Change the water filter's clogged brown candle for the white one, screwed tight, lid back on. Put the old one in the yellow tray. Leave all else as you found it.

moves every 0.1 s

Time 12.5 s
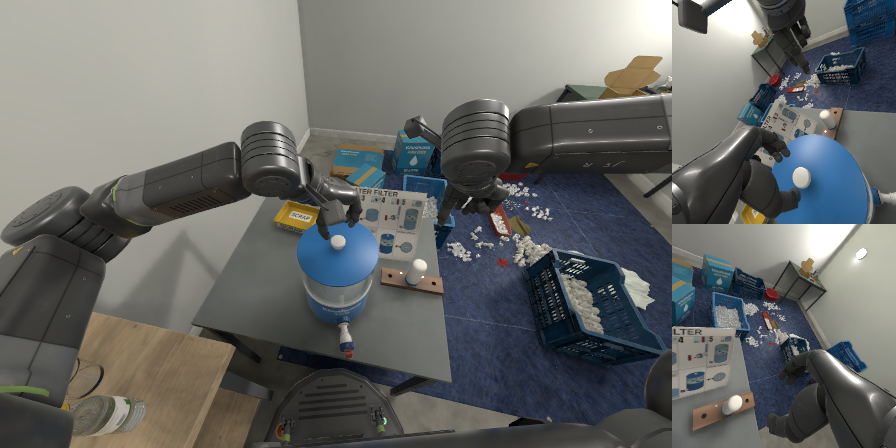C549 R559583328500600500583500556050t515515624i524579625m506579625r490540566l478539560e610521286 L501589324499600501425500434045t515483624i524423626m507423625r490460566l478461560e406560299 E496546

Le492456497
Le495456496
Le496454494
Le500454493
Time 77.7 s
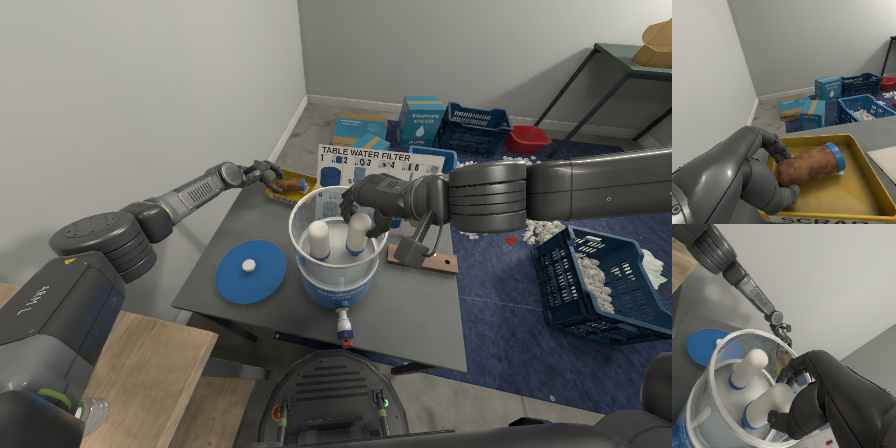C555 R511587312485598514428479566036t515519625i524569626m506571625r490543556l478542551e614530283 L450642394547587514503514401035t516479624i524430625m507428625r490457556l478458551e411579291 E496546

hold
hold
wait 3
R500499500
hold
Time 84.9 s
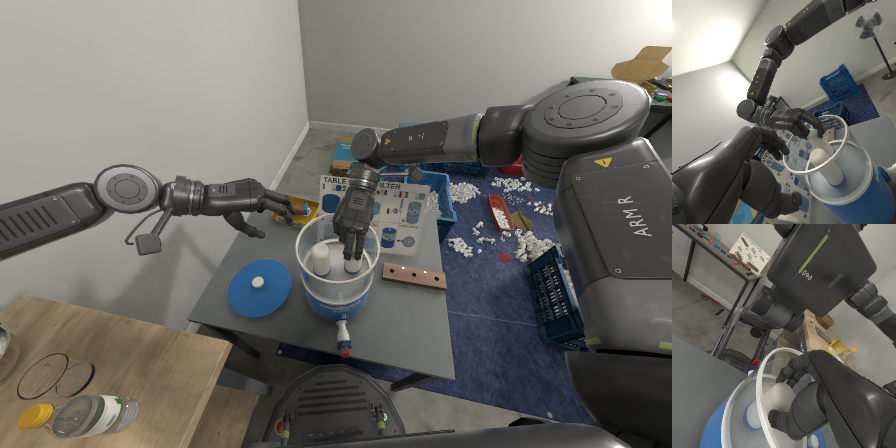C550 R511611322494598481470480407034t515520624i524569625m505570625r490543556l478542551e571537312 L468591322540591513414543472053t515487625i524420625m506419626r490460566l479461559e369554260 E496546

Re494495499 Le502490500
L501498499
R500497499e497497500 L500497499e501495500
hold
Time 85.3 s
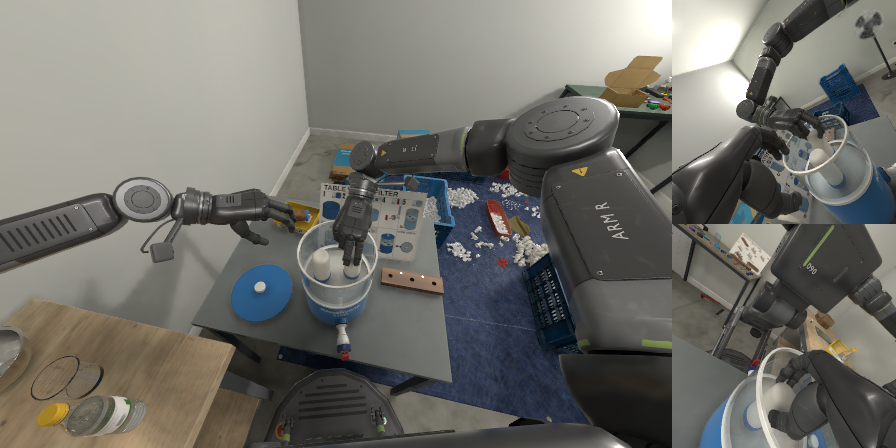C549 R511615324494598481470480407034t515520624i524569625m505570625r490543556l478542551e570539314 L468595324540591513414542472053t515487625i524420625m506419626r490460566l479461559e370555261 E496546

hold
hold
R500498500t499520496i498491498m501489496 L502501499501502498500t500496500i500504501m500504500
R500498500500499500500t500505499i500498499m500497499 L503504499501505496500t500495500i500505501m500505500
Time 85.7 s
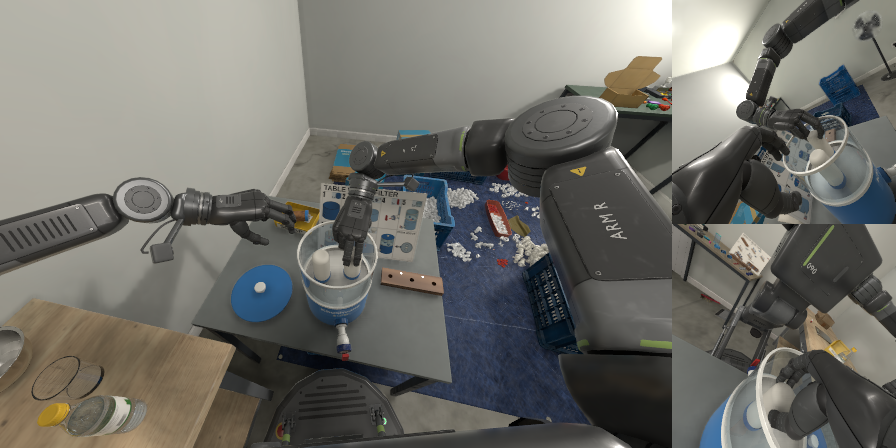C549 R511615324494598481470480407035t515520624i524569626m505571625r490543556l478542551e569539314 L468596324542590513414544473050t515486625i524421626m506421626r490460566l479461559e370555261 E496546

R500498500500497500500t500499500i500501500m500501500 L505511499501510493500i500505500m500505500
R500498501500495500500t500499500i500501500m500501500 L508516500502514490500t500496500i500506500m500505500
R500499501499488500500t499498500i500502500m500502500 L510520501502518487500t500496500i500506500m500505500
R500499500499480500500t499498500i500502500m500502500e480509504 L511521501502519486500t500496500i500506500m500505500e519544514
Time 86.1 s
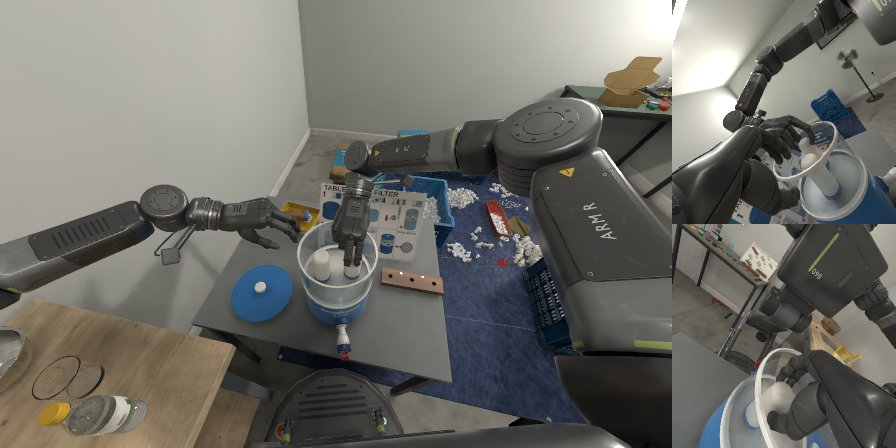C549 R511616325496598480481479404040t515518625i525572626m505573626r490543556l478542551e567540315 L471602324556583505418556491038t515481625i524429626m506427626r490460566l479461559e373566265 E496546

R500499500500469500500t500496500i499506500m500505500r500499502l500499501 L510520501502516488500t500495500i500506500m500505500e519542511
R499498500501460500500t500498500m501504500r500500504l501497503 L510517500501510492500t500495500i500507500m500505500e517535508
R499499499500451500500t500499500i499503500r500499504l500499504 L509515499501505496500t500495500i500506500m500505500e513526504
R499498499500446500500t500501500m501500500l500499503 L509513498t500495500i500507500m500505500e510520502
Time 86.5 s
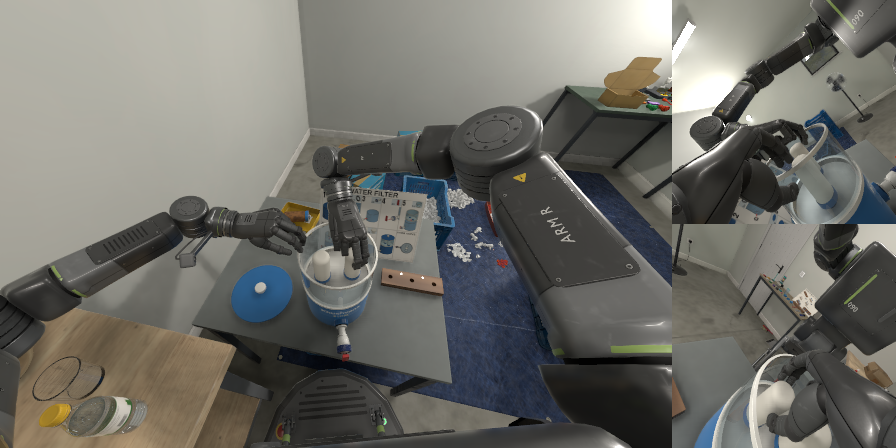C549 R511616325507598481536479409047t515515625i524577626m506577626r490542560l478540554e553543316 L475610324565576498424565503026t515475625i524436626m506433626r490460566l479461559e379581268 E496546

R499498499500443499500r500497504l501500506e464498497 L508511498500501500500t500495500i500507500m500505500e508514501
R499499498500442499500r500498504e477502498 L507510499t500494500i500507500m500506500e506509502
R499499498500442500500t500501500r500499504e488504499 L505505500t500494500i499507500m500506500
R499499498501443500500e496502500 Lt500494500i499507500m500506500
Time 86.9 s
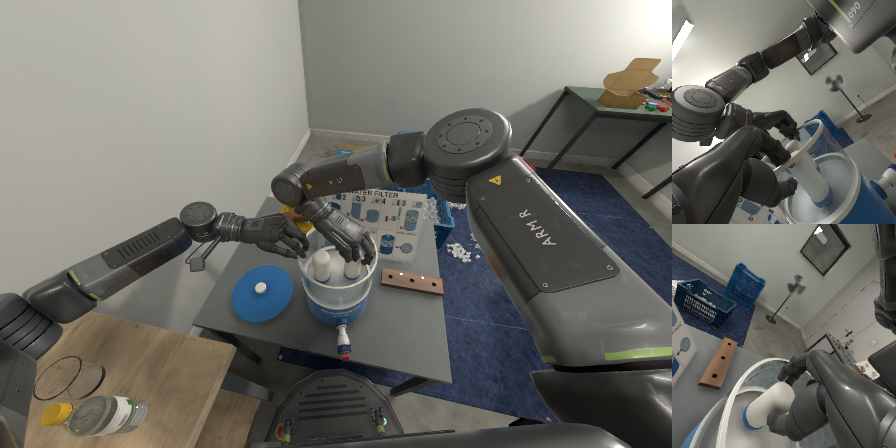C549 R511616325519598491590479461046t515516625i524577626m506577626r490540564l479539559e543543315 L477614324565576498424565503012t515469625i524444626m506440626r490460566l479461559e382585269 E496546

R499499498501443500500r500500502 Lt500494499i500502499m500506499
R499499498501443500500 Lt500494500i500501499m500506500
R500498498501443500500e502471495 Lt500499500m500505500
R501499497500443500500 Lm500505500
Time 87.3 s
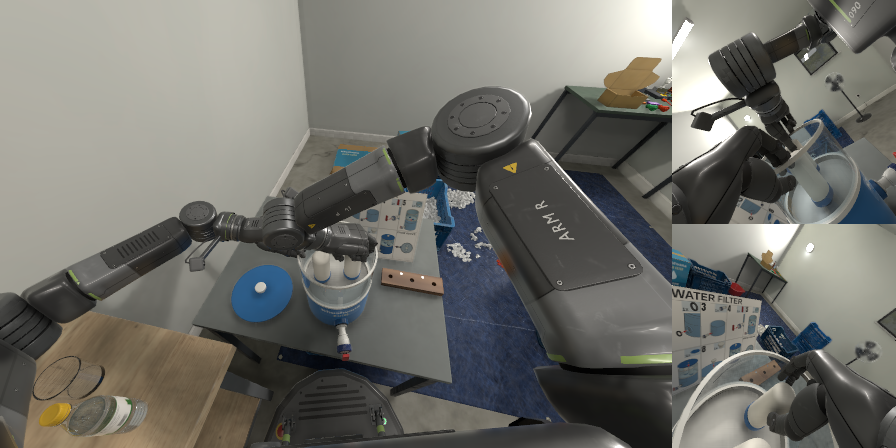C549 R510616325519598508591479536045t515517625i524577626m506577626r490540566l479540559e544537314 L477613324564576498424564503006t515466625i524444626m506446626r490460566l479461559e382585269 E496546

R501498497500443500500 Lt500494498i499505498m500501498
R502499497500443500500 Lt501487496i498508497m500503497r500500498l500500498
R502499497500442500500e539487498 L501499499t502481493i498510496m500505496r500500497
R502499497500443500500e555501499 Li498509497m499507497l501500497
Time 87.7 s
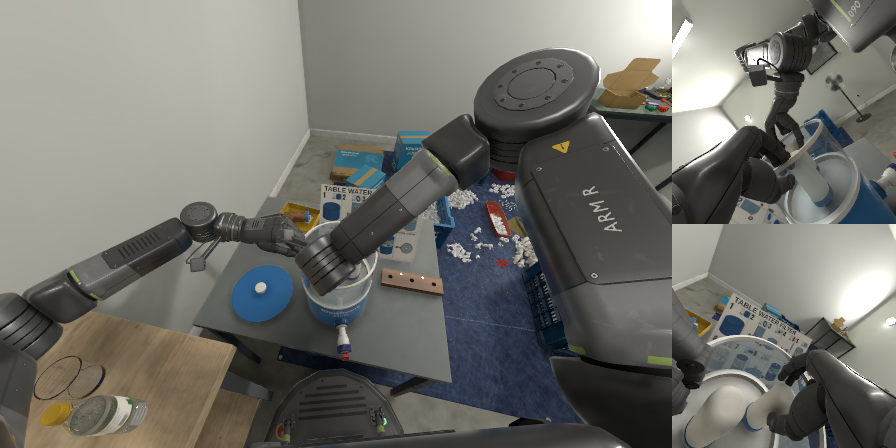C549 R510616325509598518539480590045t515517625i524577626m506577626r490540566l479540559e553528313 L477614324564577498423564503002t515463624i524446625m507447625r490460564l478461558e382585269 E496546

R502499497500443500500 Lr500500497
R503498498500443501500e573498486 Lr500500497l501499498
R503498497500442501500e590512477 Ll501499498
R503499498500444501500e600530469 Lr500500497l500500498
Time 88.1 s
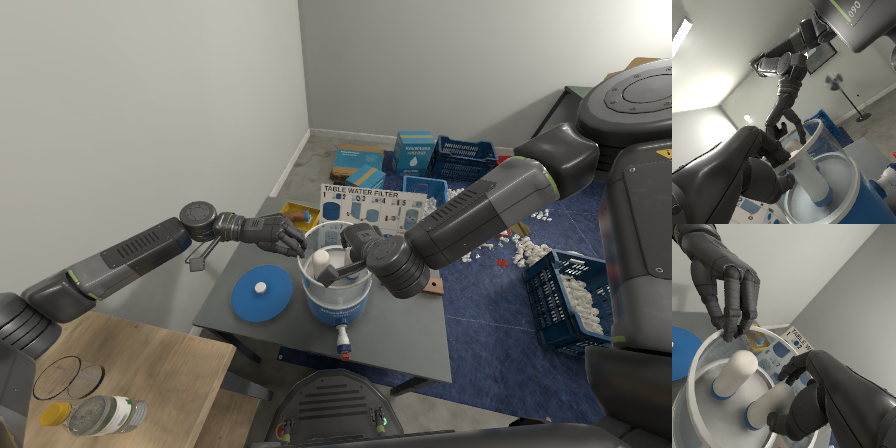C549 R509616324495598519474481594045t515517625i524577626m506577626r490540566l479540559e581528308 L477613324564577498423564503001t515463624i524446625m505447625r490460561l479460555e382585269 E496546

R504499500501451501500e583533466 Lm500506496l500500498
R504498502501461502500e555523470
R502498502501477502500e529511482 Lr500499498l500499498
hold
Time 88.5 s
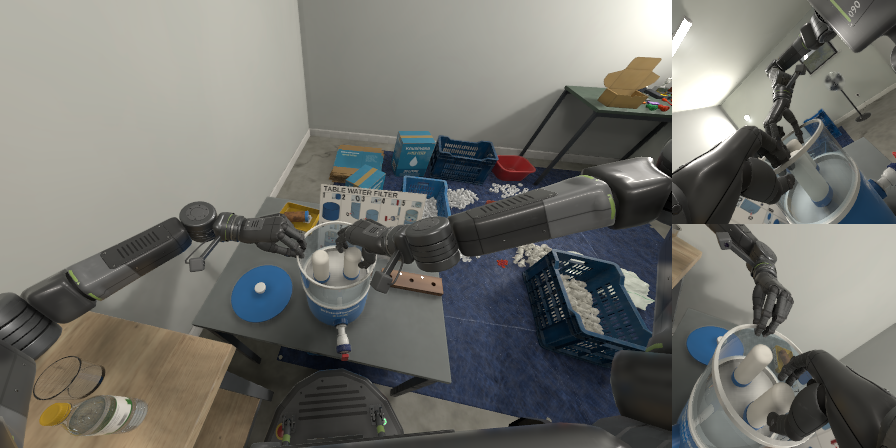C549 R509616324485598514428479566045t515517625i524577626m506577626r490540566l479540559e605537298 L477614324564577498423564503001t515463624i524446625m506447624r490459558l479460553e381585269 E496546

hold
Lm500506497r499499498l500499499
R501499500
hold
Lr500498499l500500499
R501499499
hold
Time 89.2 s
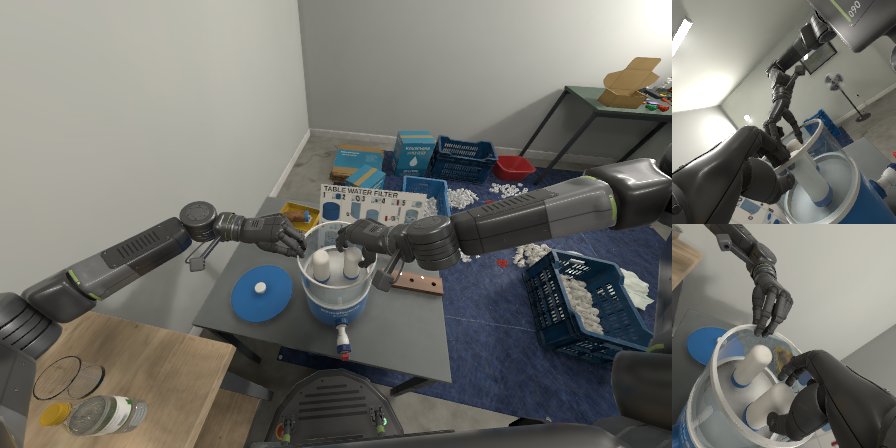C549 R510616324484598514428479566045t515517625i524577626m506577626r490540566l479540559e606538297 L477614324564577498423564503001t515463624i524446625m506447625r490457556l478458551e381585269 E496546

R501499499
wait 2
Rt500505500i500494500m500494500
R500499498500501500500e501504501
R500499498500502500500i500494500m500494500e501508500
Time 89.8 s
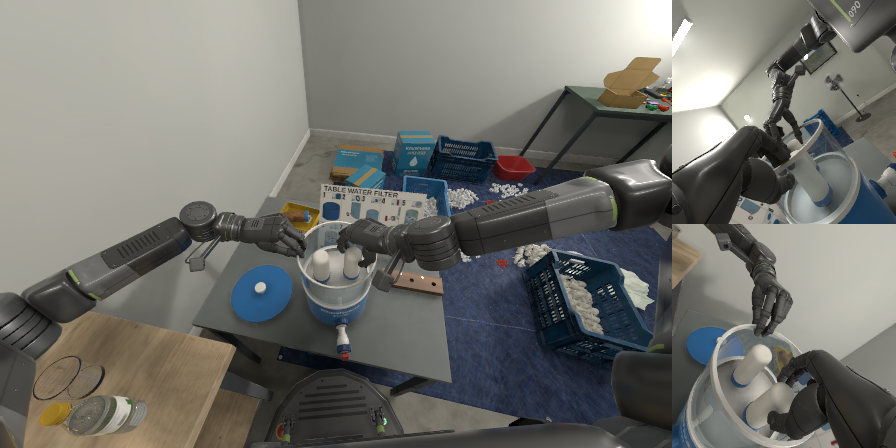C549 R510616324485598514429479567039t515518625i524572626m506573626r490540566l479540559e606538297 L477613324564577498423564503001t515463624i524446625m506447625r490457556l478458551e381585269 E496546

R500499498500505500500t500499500i500493500m500499500e501512501
R499499499500512500500t500501499i500498499m500498499e500520504
R499500498500520500500t501513498i499494499m500493498r500500499l500500499
R499500498500531500500t502524494i498491497m500488496r500500497l500500497
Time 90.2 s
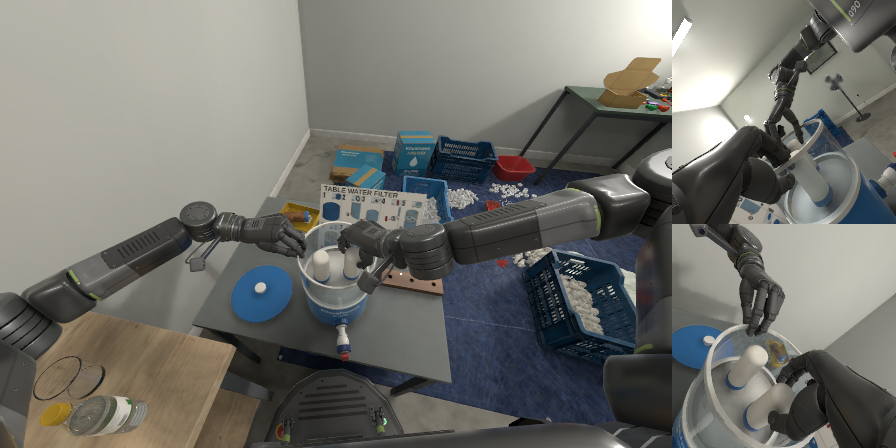C549 R510616324488598517443479580036t515519624i524570626m506572626r490540565l479540559e605545299 L477614325564577498423564503001t515463624i524446625m506447625r490457556l478458551e381585269 E496546

R499500499500540500500t502523495i498490498
R498499500500549500500i499490497r500500497e439517535
R498499500500555499500t502524494i499488497m500487495r500500497l501501498e424508536
R498500500500558499500t503527493i498487497m499485495l501501498e412492530
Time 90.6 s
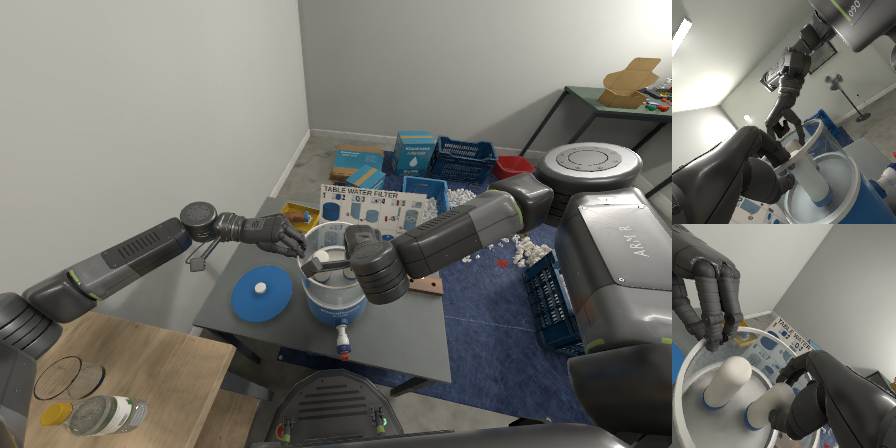C549 R509616325500598520505480598035t515520624i524569625m507572625r490540562l479540556e584551311 L477614325564577498423564503001t515463624i524446625m506447625r490457556l478458551e382585269 E496546

R499500500500558499500t503528492i498487497r500500497l501501498e414479519
R500499501501558499500r500501497l500500498e422471509
R500499501500558498500i498487496l500500498e432469501
R501499501500559499500e441470495
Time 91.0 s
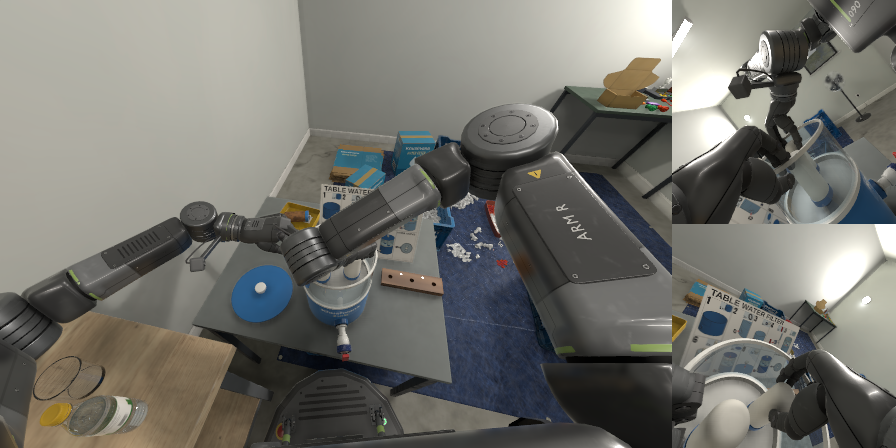C549 R510616325515598514572480566034t515521624i524569625m506572626r490541559l479541553e555542316 L477614324564577498423564503001t515463624i524446625m506447625r490457556l478458551e382585269 E496546

R501499501500559499500r500501498l500501498e453478493
R501499501501558500500
R502499501500558500500
R503499501500558500500r500501499
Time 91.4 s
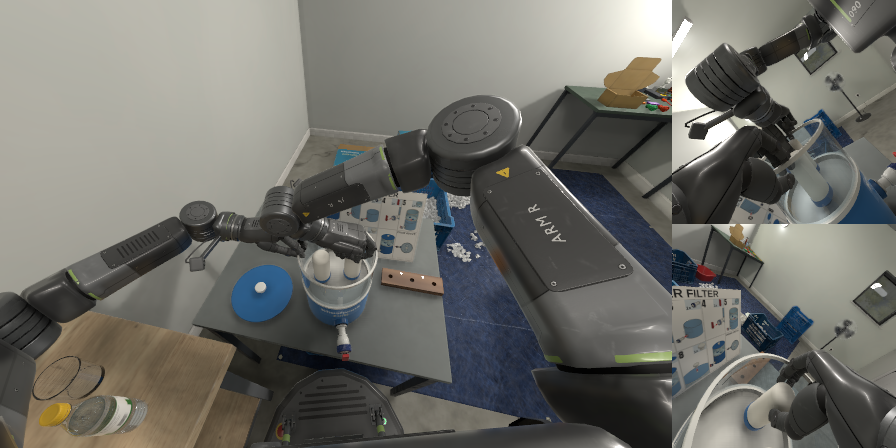C549 R510616325521598499598479495035t515521624i523570625m505572626r490541557l478542552e543539314 L477613324564577498423564503001t515463624i524446625m506447625r490457556l478458551e382585269 E496546

R503499500500558500500e501515502
R503499500500557500500
R503499500500557500500
R503499499500557500500
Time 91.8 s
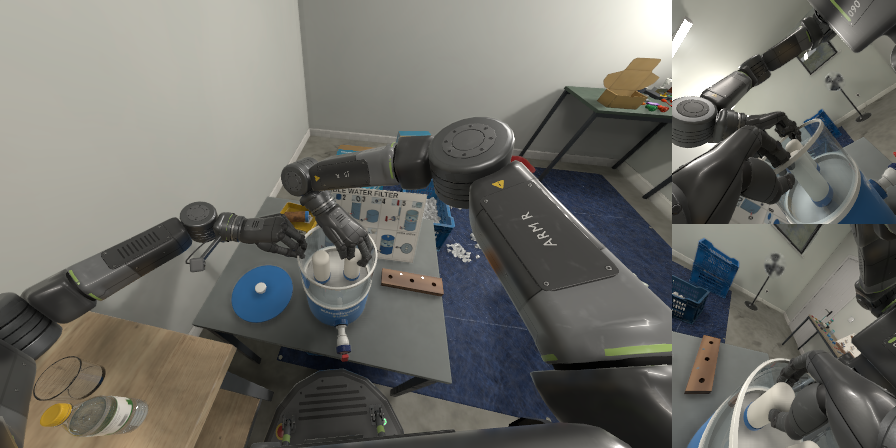C549 R511616325514598485566479427035t515521624i523570625m505572626r490542556l478542551e546546316 L477614324564577498423564503001t515463624i524446625m506447625r490457556l478458551e382585269 E496546

R503499499500557500500e534507502
R503499499500557501500
R503499498500556501500
R502499498500549500500
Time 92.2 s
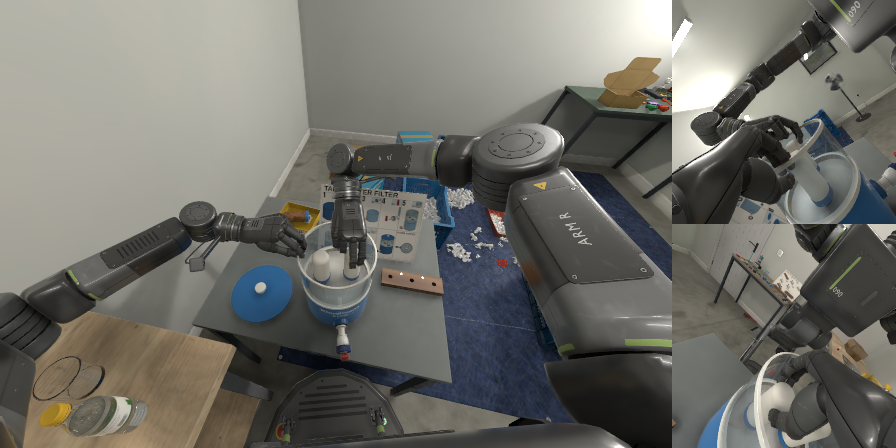C549 R511616324499598480497480402034t516521624i523570625m505572626r490542556l478542551e562548316 L477614324564577498423564503001t515463624i524446625m506447625r490457556l478458551e382585268 E496546

R502499498499539500500
R501498498499523501500e527503495
hold
Rt501527492r499501499l500500499
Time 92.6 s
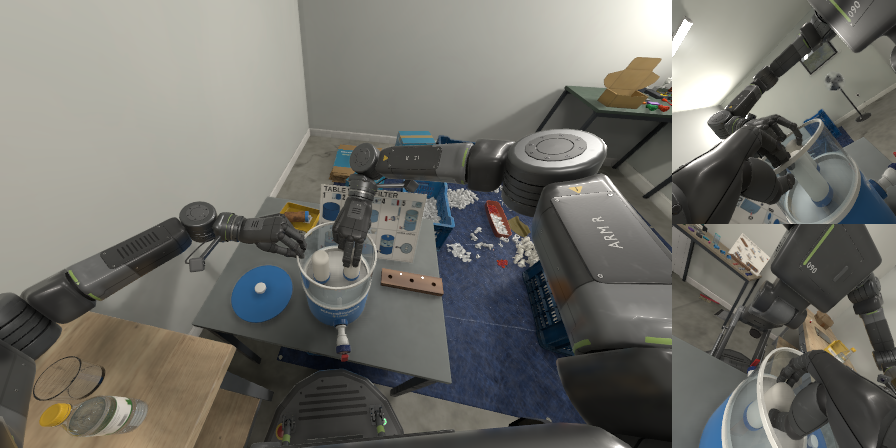C549 R511616324494598480470479407035t516521624i523570625m505572626r490542556l478542551e574549314 L477614324564577498423564503001t515463624i524446625m506447625r490457556l478458551e381585268 E496546

hold
R500499499500500500500
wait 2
R500499499500499500500t500514497i499493498m500492497
R500499499500498500500t501500500i500499500m500499500
R500499499500497500500t500499500i500501500m500501500
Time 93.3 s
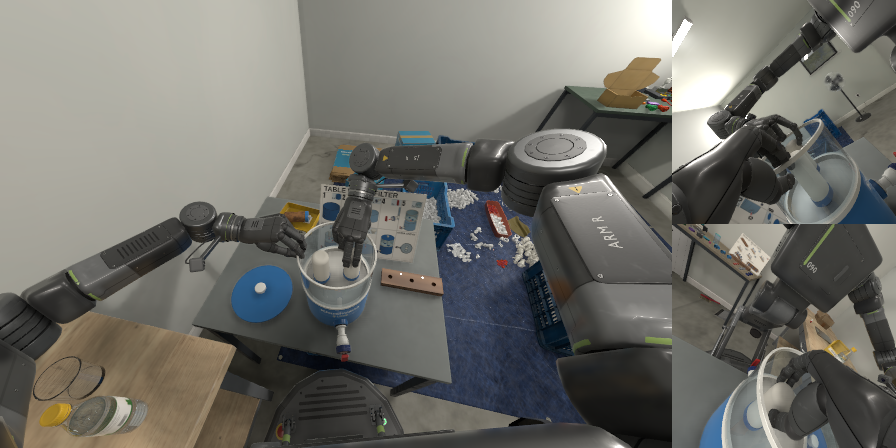C549 R511616324494598480470479407036t516520624i524570625m505572626r490543556l478542551e574548314 L477614324564577498423564503001t515463624i524446625m506447625r490457556l478458551e381585268 E496546

R500499500500495500500t500499500i500502500m500502500
R501499500500488500500t499499500i500502500m500502500
R500499500500479500500t499498500i500502500m500503500
R500499499500468500500t499496500i500504500m500504500r500499504l500499503
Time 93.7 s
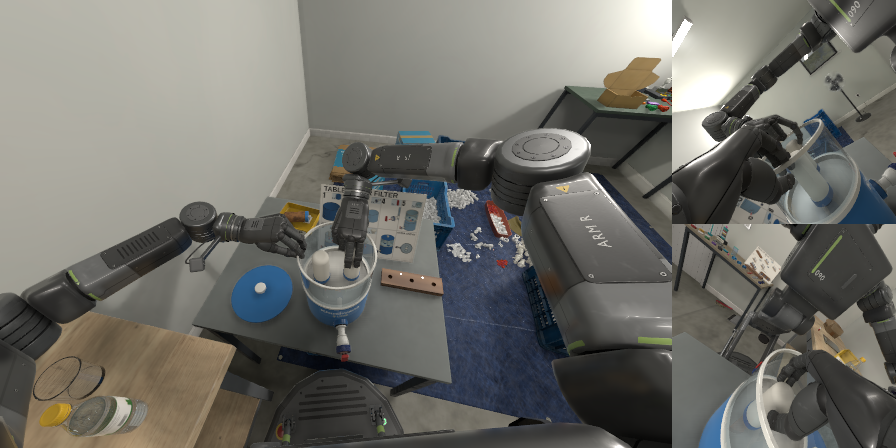C549 R511616325497598480485479403041t516518624i524573625m505575626r490543556l478542551e569549315 L477614324564577498423564503001t515463624i524446625m506447625r490457556l478458551e382585268 E496546

R499499499500460500500t499498500m501502500
R499499499500452500500r500498507l501498506 Lt501485495
R499499499500446500500m501499499l501499503
R499499499501442499500t500501500r500500504
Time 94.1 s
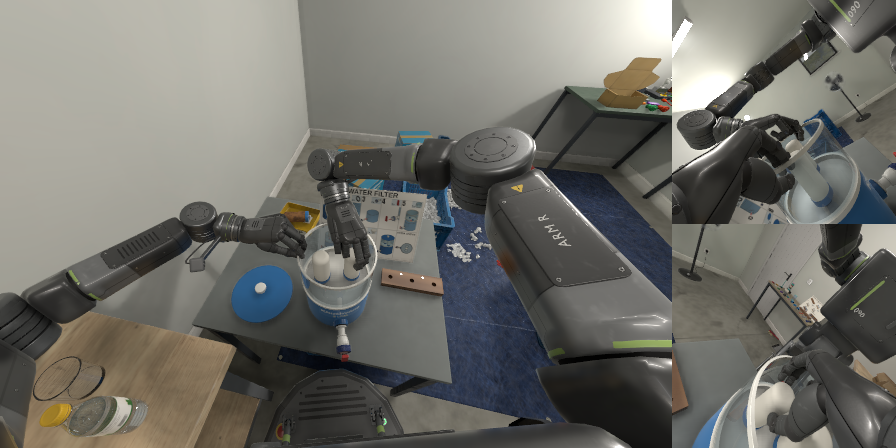C549 R511616325509598481544479413046t515516624i524577626m506577626r490541562l478540556e553549316 L477614324564577498423564503002t515463624i524446625m506447625r490457556l478458551e382585268 E496546

R499499499501442499500r500500502l500500502e465483496
R499499498500442499500r500500502
R499498498500442500500e487486497
R499499498500442500500r500500502l501500502
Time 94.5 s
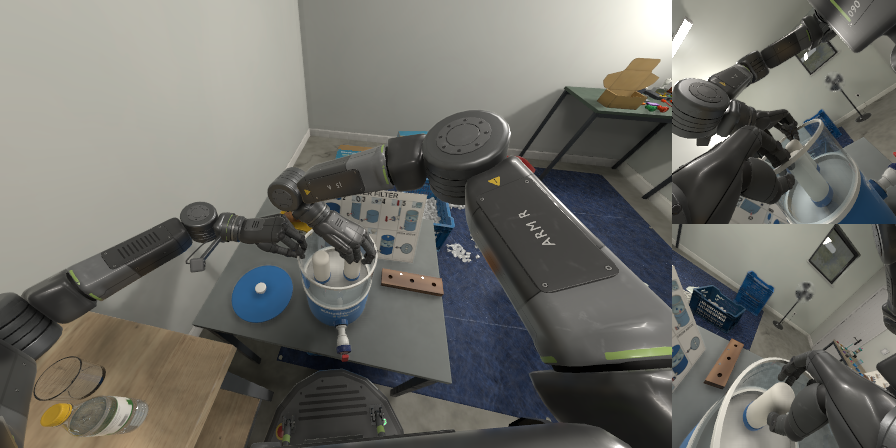C549 R511616325520598493593479470045t515517624i524577626m507576625r490541565l478539558e543543315 L477614324564577498423564503001t515463624i524446625m506447625r490457556l478458551e382585269 E496546

R500499498501443500500r500499501
R500499497501443500500e503474496
R500499497500443500500
R501498497500443500500
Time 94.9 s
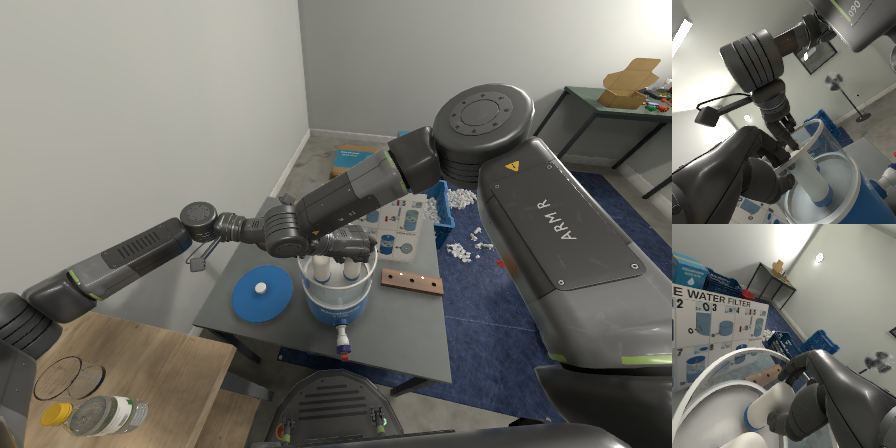C549 R510617325518598510587479545045t515517624i524577626m507576625r490540566l479539559e545535314 L477614324564577498423564503002t515463624i524446625m506447625r490457556l478458551e382585269 E496546

R502499497500443500500
R502499496500443500500e537488498
R502499497500442500500e556499499
R502499497500443500500
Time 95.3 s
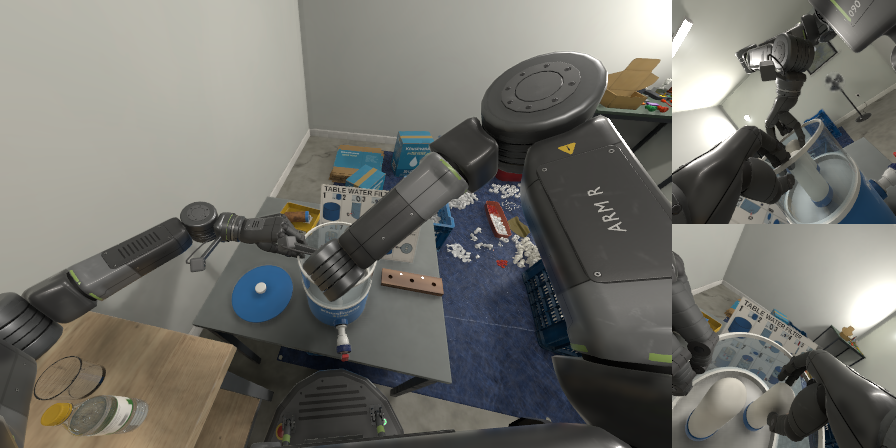C549 R510616325507598519530479593045t515517624i524577626m507576625r490540566l479539559e559529313 L477614324564577498423564503002t515463624i524446625m506447625r490457556l478458551e382585269 E496546

R503499498500443501500e575498487
R502498498500443501500e590513478
R503499498500444501500e598528469
R504500499501451501500e583532466
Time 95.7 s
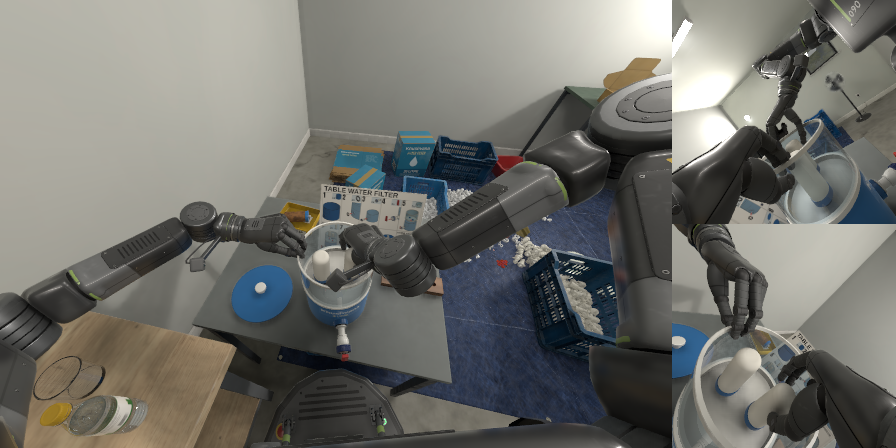C549 R509616323492598517456481588045t515517624i524577626m507576625r490540566l479539559e591532306 L477613324564577498423564503001t515463624i524446625m506447625r490457556l478458551e382585269 E496546

R504497502501461501500e556520470
R503498502501477501500
R501498502
R500499500500499501500
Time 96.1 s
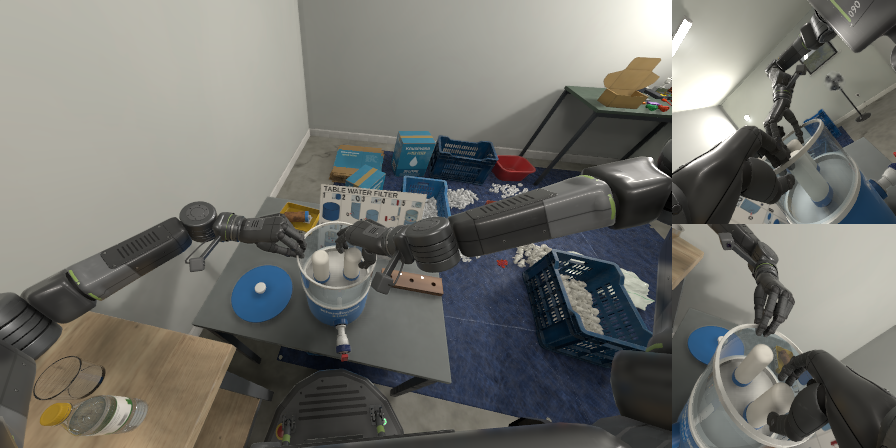C549 R510616324485598515428479566045t515517624i524577626m507576625r490540566l479539559e605537298 L477614325564577498423564503001t515463624i524446625m506447625r490457556l478458551e381585269 E496546

hold
hold
Rt500505500i500495500m500496500
R500500500500501500500e502508499
R500500500500502500500i500495500m500496500e502511500
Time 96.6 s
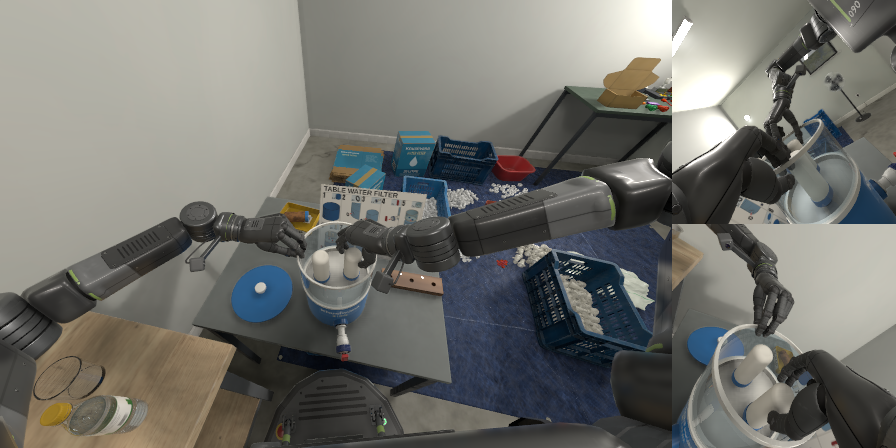C549 R510616324485598514428479566040t515519624i524573626m507574625r490540566l479539559e605538298 L477614325564577498423564503001t515463624i524446625m506447625r490457556l478458551e382585269 E496546

R500499499500505500500t500499500i500495500m500496500e501512501
R499499499500512500500i500495500m500501500e499520504
R499500499500521500500t500501500i500499500m499500500
R499500499500531500500t501514498i499496499m500496499r500500499l500500499
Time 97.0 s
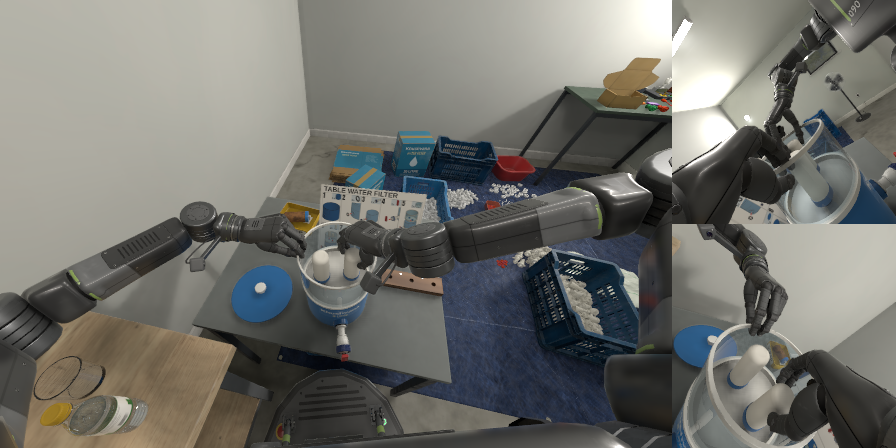C549 R509616324487598516436479574039t515517625i524570626m507573625r490540566l479539559e605546299 L477614325564577498423564503001t515463624i524446625m506447625r490457556l478458551e382585269 E496546

R499500499500540500500t502524495i499492498m500490497r500500497l500500497
R498499500500549500500t502524494i499490497m500490497l501500497e439515535
R498499500500555500500t503525494i498489497m499489497r500500497e423508535
R498499501501557499500t503527493i498487497m499487496r500500497l501501498e413493529
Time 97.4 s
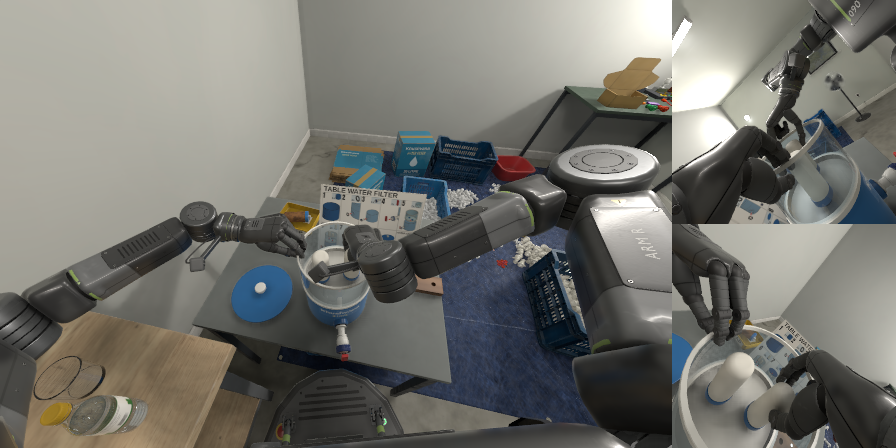C549 R509617324498598519495480598035t515520624i524569625m506572625r490540563l479539556e584551311 L477614325564577498423564503001t515463624i524446625m506447625r490457556l478458551e381585269 E496546

R498499501501558499500t503528492i498487497l500500498e414480519
R499499501501558499500r500500497l500500498e421471509
R500499501501558499500t504528492i498487496r500501497l500500498e433470501
R501499502500558499500e443469495
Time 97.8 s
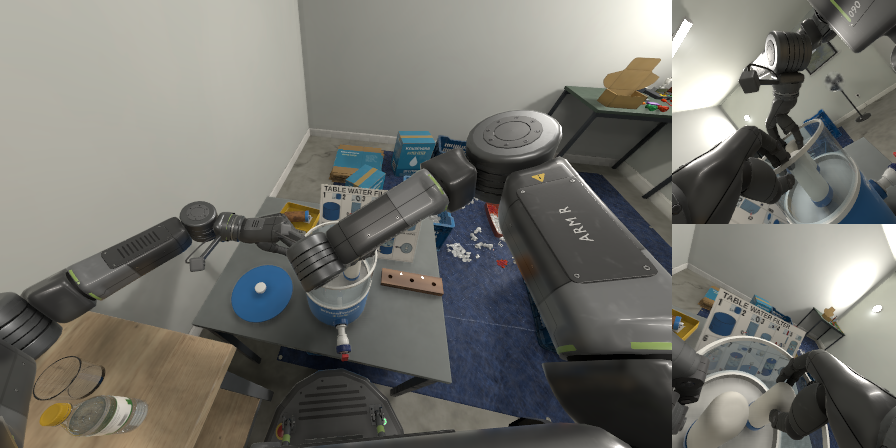C549 R510616325513598515565480573035t514521624i524569625m506572625r490540560l479540554e555542316 L477613324564577498423564503001t515463624i524446625m506447625r490457556l478458551e382585269 E496546

R501498502500559499500m500486495r500501498l500501498e455477493
R501498502500559500500
R501498501501558500500r500501498l500501498
R502499501500557500500
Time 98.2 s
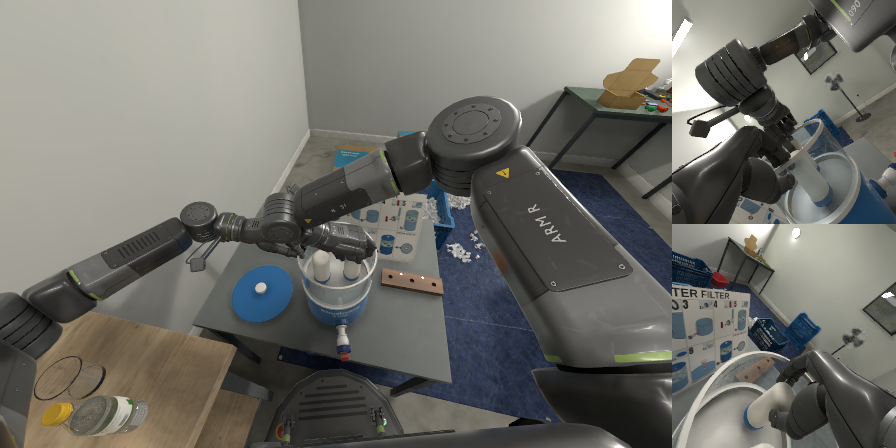C549 R510617325520598503597479514035t515521624i524570625m506572625r490541558l478541552e543540315 L477614324564577498423564503001t515463624i524446625m506447625r490457556l478458551e382585269 E496546

R503499501500557500500e500514502
R503498500500557500500r500501499 Lt503484495
R503498500500557500500
R503498499500558500500
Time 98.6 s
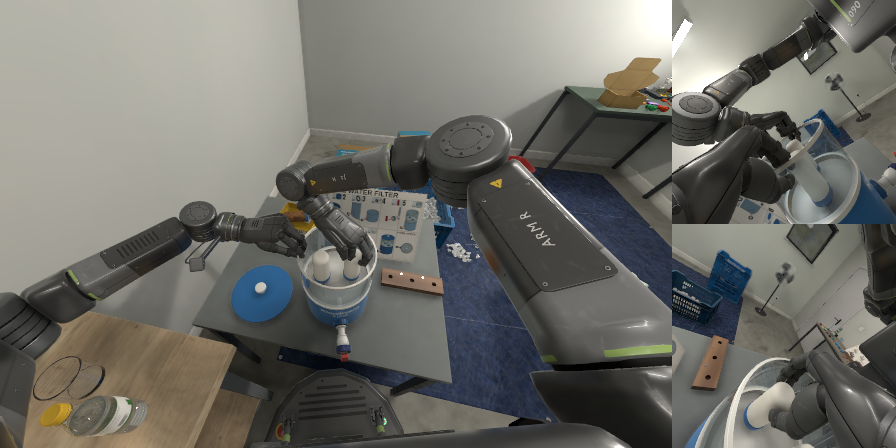C549 R511617325517598488579479442035t515521624i524570625m506572625r490542556l478541551e546546316 L477613324564577498423564503001t515463624i524446625m506447625r490457556l478458551e382585269 E496546

R503499499500558500500t503519496i499490498m500490497r499501499l500501500e534507502
R503498499500558500500t503520495i499490497
R503498499500556500500t502519496
R502499498500549501500t502522494i498489497m500489496
